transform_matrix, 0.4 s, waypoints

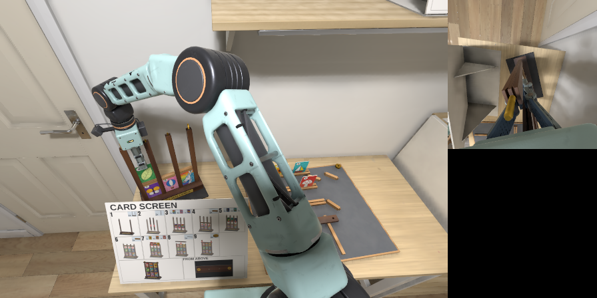R 503 389 248, 0 -1 -100, 93 38 0, 1. Base. Camera 1 130 830, 69 -4 -72, -5 -100 0
matrix: -0.376 0.927 0.001 0.503 0.927 0.376 -0.008 0.389 -0.008 -0.002 -1.000 0.248; gripper: 0.001
base: 0.000 0.000 0.000

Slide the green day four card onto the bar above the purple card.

matrix: -0.376 0.926 0.000 0.503 0.926 0.376 -0.009 0.389 -0.009 -0.003 -1.000 0.244; gripper: 0.000
